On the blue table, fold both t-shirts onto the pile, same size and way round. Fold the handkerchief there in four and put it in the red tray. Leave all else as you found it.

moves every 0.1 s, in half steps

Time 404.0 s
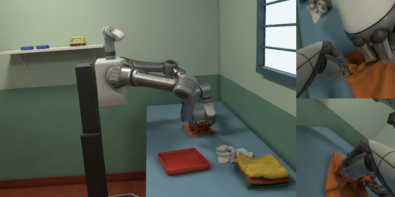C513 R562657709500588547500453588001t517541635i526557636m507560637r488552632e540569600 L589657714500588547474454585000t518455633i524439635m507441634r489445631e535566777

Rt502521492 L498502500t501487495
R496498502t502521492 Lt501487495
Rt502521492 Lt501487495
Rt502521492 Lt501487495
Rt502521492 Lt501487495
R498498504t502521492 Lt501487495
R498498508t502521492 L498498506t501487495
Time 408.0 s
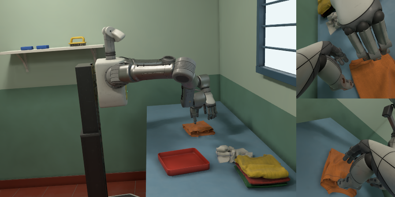C513 R565642699501597525505475597055t513515634i525586635m506587635r488587632e539548597 L589641714500596527473474593055t513485634i525414635m507414635r489413631e533560789

R502486500 L489482553492498500500
R498492502496500500500
L498498506
hold
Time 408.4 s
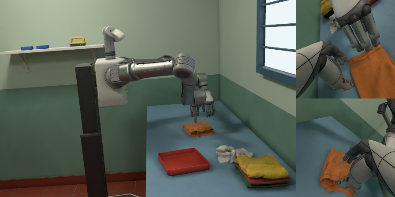C513 R565640699501597522505478597055t513515634i525586635m506587635r488587632e539544599 L588639719500597524472477593055t513485634i525414635m507414635r489413631e530559797

hold
hold
hold
R494500506
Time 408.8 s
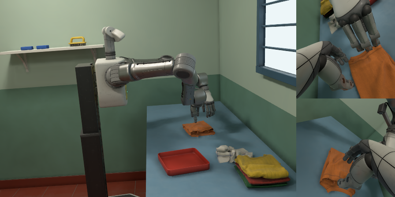C513 R565641699501597522505478597055t513515634i525586635m506587635r488587632e539544599 L588639719500597525472476593055t513485634i525414635m507414635r489413631e530559797

hold
hold
R498498502 L496496506
R502494500496502502500 L492490536494498500500
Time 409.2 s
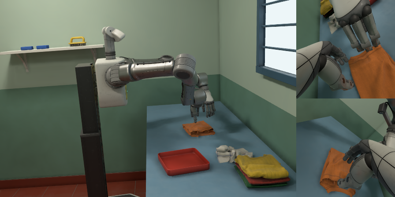C513 R565641699500598522505478597055t513515634i525586635m506587635r488587632e539544599 L588639720500597524472477593055t513485634i525414635m507414635r489413631e530559797

R506488500492502502500 L486484569490498501500
R506486502490502501500 L481484589488498501500
R506488502490502499500 L479486589488498499500
R508492500490502499500 L477490581488498499500e460498568
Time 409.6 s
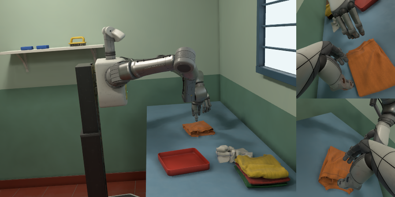C513 R567638699500599516507485599055t513515634i525586635m506587635r488587632e541537604 L584636737500599516471485594055t513485634i525414635m507414635r489413631e522558813

R510494501490502499500 L478492571488498501500
R512496501490502501500 L476494561490496501500
R516498503490502501500 L473498552490498499500
R523500515490500499500 L461500546490500499500
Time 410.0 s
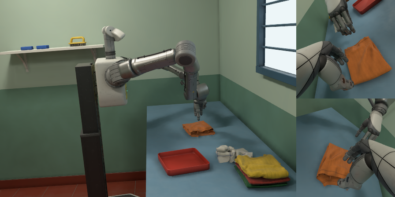C513 R571638699499600508508492599055t513515634i525586635m506587635r488587632e543529612 L579635749501600508469493595055t513485634i525414635m507414635r489413631e513558826

R533502526490498499500 L447504541492500500500
R544504541492496500500 L434508536492500502500
R551504551492496500500 L426512536490500501500
R551506559490496499500e513500623 L428514532490500499500e447502545
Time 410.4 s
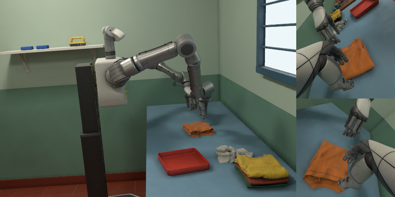C513 R581639708499600502506498600055t513515634i525586635m506587635r488587632e547521638 L565638757501600501469500595055t513485634i525414635m507414635r489413631e501559838

R546506563490496497500e510518603 L434516524492500500500e454500537
R532508560492498498500e509526587 L449516515492500500500
R521508559494498500500e506528566 L467514508492500500500
R509512557496498500500e509540545 L484516499
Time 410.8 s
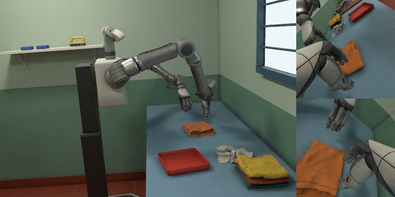C513 R588641722499600496503504600056t513515634i525586635m506587635r488587632e548524656 L556641760502600495469505595055t513485634i525414635m507414635r489413631e492559844

R503512556500496498500e508540533 L495514490
R499512556500496498500e508542531 L497514480
R495514558 L498514474498500500500
R490514560500498500500 L496514466
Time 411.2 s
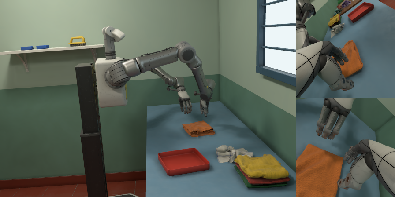C513 R588645734500600495501505600055t513515634i525586635m506587635r488587632e549531663 L556645756502600494469506595055t513485634i525414635m507414635r489413631e493562843

R488514561500496500500 L496516462
R487514555 L498514460
R485514547500498498500 L499512458
R488510535e499528524 L498508464
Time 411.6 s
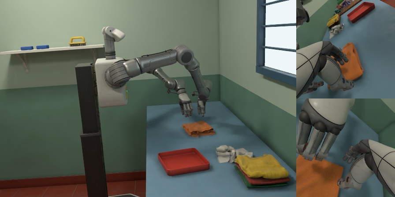C513 R585648746500600494499506600055t513515634i525586635m506587635r488587632e547536674 L556648748502600494469506595055t513485634i525414635m507414635r489413631e497567840

R488506525e501526514 L498506474
R491502512502498500500 L497502486498500498500
hold
R498498498 L498498498
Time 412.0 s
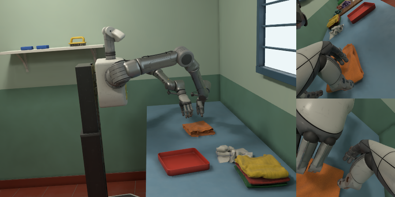C513 R584649749500600495498505600056t513515634i525586635m506587635r488587632e547538675 L556648746502600493469507595055t513485634i525414635m507414635r489413631e498569838

L498498498500500500500
hold
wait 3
R498498496 L498498496
R500498492 L498498494
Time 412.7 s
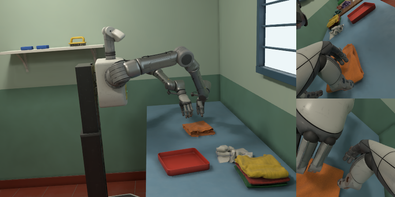C513 R584649749500600495498505600056t513515634i525586635m506587635r488587632e547538675 L556649746502600493469507595055t513485634i525414635m507414635r489413631e498569838

R500498492 L498498494
hold
hold
R496502498 L498504498
